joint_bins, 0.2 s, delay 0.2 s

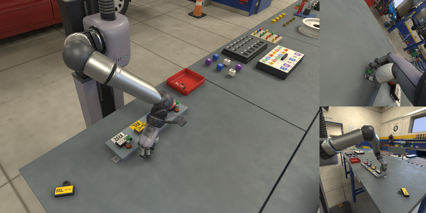R joints 119 30 40 96 86 82 -43, 522 -213 863, 0 0 -100, 19 -98 0, 8, tips 12 27 105, 20 46 106, 6 49 105, -9 36 47. Torso joints 714. Base. Camera 852 -548 1524, -49 55 -68, 72 69 4

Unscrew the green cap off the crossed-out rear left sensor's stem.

132 125 132 120 143 141 133 99 128 126 128 128 133 128 128 130 128 128 127 130 128 128 128 128
